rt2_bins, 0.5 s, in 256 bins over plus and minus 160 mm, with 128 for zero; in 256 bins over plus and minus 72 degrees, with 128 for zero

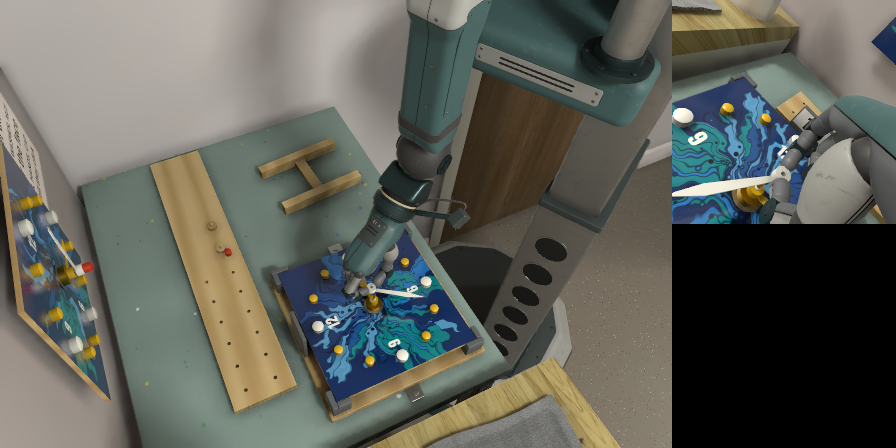R 98 477 79, -11 7 -99, 27 96 4, 2, tips 18 35 105, 18 60 107, 6 44 67. Base. Camera -119 861 840, 35 -48 -80, -81 -59 -1

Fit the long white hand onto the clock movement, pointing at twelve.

0 127 127 126 128 128 129 253 128 128 128 128 128 128 128 128 128 128 128 128
